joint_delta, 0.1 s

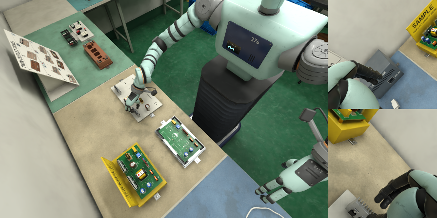R joints 37 39 -30 100 51 -90 69, 555 -209 67, 4 0 -100, 100 0 4, 19, tips 13 23 105, 17 55 106, 4 55 105. L joints 82 105 -57 121 113 -81 66, 442 347 346, 0 0 -100, -100 0 0, 81, tips 13 10 103, 18 -89 104, 3 -90 105. Torso joints 273. Base. Camera 645 225 767, -26 -41 -87, -78 62 -7

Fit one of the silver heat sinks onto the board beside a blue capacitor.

R495497495492485517494499t500502500i500498500m500500500 B500500500
